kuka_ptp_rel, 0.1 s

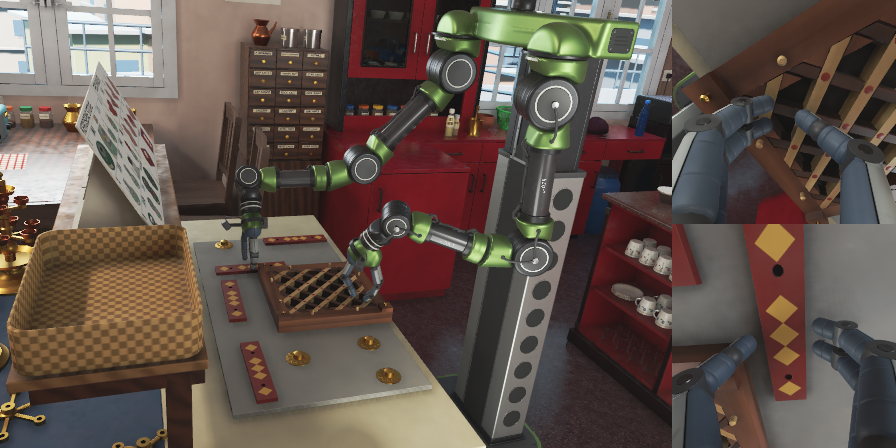R joints 6 34 53 40 -92 84, 663 -210 44, 0 0 -100, 0 -100 0, 51, tips 0 -35 145, 12 34 146, -12 34 147. L joints -19 -11 117 11 -68 163, 425 80 69, 0 0 -100, 82 -58 0, 19, tips 0 19 145, 12 -17 147, -12 -18 147. Torso joints 628. Base. Camera 961 1331 808, -31 -87 -37, -95 31 8

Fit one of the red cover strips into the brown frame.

R: PTP_REL {A1 -0.02, A2 0.37, A3 -1.59, A4 0.00, A5 0.94, A6 -0.75}
R: GRIP(51.8)
L: PTP_REL {A1 0.59, A2 0.54, A3 0.04, A4 0.04, A5 -0.73, A6 0.12}
L: GRIP(19.6)
